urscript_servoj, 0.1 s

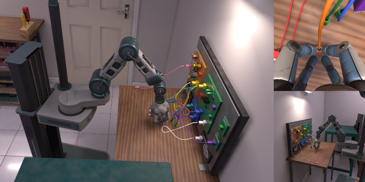R joints -26 19 25 121 -1 25 117, 579 124 39, 15 4 -99, -32 -94 -8, 19, tips 0 -19 156, 17 0 156, 0 20 157, -19 0 158. Torso joints 581. Base. Camera 528 -918 1068, -9 78 -62, 98 18 9
servoj([-0.4509, 0.3292, 0.4336, 2.1162, -0.0199, 0.4366, 2.0381])
rq_move(224)
set_thumb([0.000, -0.019, 0.156])
set_index([0.017, 0.000, 0.156])
set_middle([0.000, 0.020, 0.157])
set_ring([-0.019, 0.000, 0.158])
set_torso([0.581])
set_base([0.000, 0.000, 0.0000])

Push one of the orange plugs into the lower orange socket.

servoj([-0.4384, 0.3314, 0.3373, 2.1433, -0.0378, 0.5325, 1.9997])
rq_move(248)
set_thumb([0.000, 0.007, 0.140])
set_index([-0.024, -0.001, 0.122])
set_ring([-0.020, 0.000, 0.158])
set_base([0.000, 0.000, -0.0001])
